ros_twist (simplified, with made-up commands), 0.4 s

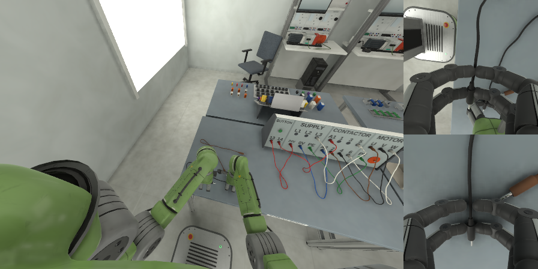R 435 -73 847, 0 0 -100, 100 -2 0, 7, tips 19 -12 130, 18 11 131, -18 13 131, -18 -13 130. L 364 65 963, 0 0 -100, 99 11 0, 0, tips 18 11 129, 18 -2 130, -18 -10 132, -18 12 132. Base. Head 14 50. Camera 106 19 1669, 62 16 -77, 25 -97 0

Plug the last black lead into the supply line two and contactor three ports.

right_twist: {linear: {x: 0.000, y: 0.000, z: 0.004}, angular: {x: 0.00, y: 0.00, z: 0.00}}
right_gripper: {position: 0.000}
right_thumb: {thumb_x: 0.000, thumb_y: 0.019, thumb_z: -0.013}
right_index: {index_x: 0.000, index_y: -0.035, index_z: -0.023}
right_middle: {middle_x: 0.000, middle_y: -0.032, middle_z: -0.021}
right_ring: {ring_x: 0.000, ring_y: 0.032, ring_z: -0.021}
left_twist: {linear: {x: 0.007, y: 0.021, z: 0.001}, angular: {x: 0.00, y: 0.00, z: 0.02}}
left_gripper: {position: 0.000}
left_thumb: {thumb_x: 0.000, thumb_y: 0.000, thumb_z: 0.000}
left_index: {index_x: 0.000, index_y: 0.000, index_z: 0.000}
left_middle: {middle_x: 0.000, middle_y: 0.000, middle_z: 0.000}
left_ring: {ring_x: 0.000, ring_y: 0.000, ring_z: 0.000}
cmd_vel: {linear: {x: 0.000, y: 0.000}, angular: {z: 0.000}}
head: {pan: 0.00, tilt: 0.00}
